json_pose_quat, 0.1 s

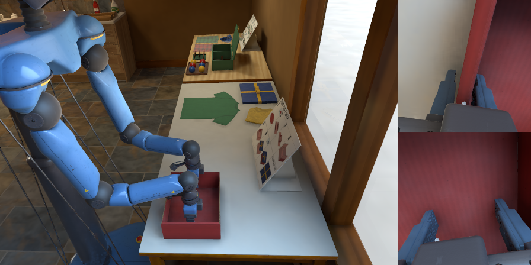R 465 -126 15, 0 0 -100, 0 -100 0, 80. L 463 80 28, 0 12 -99, 0 -99 -12, 26. Base. Camera 591 -883 974, -8 82 -56, 100 5 -6
{"right": {"position": [0.465, -0.126, 0.015], "rotation": [0.000, 1.000, 0.001, 0.002], "gripper": 0.080}, "left": {"position": [0.463, 0.080, 0.028], "rotation": [0.062, -0.998, -0.002, 0.001], "gripper": 0.026}, "base": [0.000, 0.000, 0.000]}

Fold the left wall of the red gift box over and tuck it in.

{"right": {"position": [0.465, -0.126, 0.014]}, "left": {"position": [0.463, 0.080, 0.027], "gripper": 0.023}}
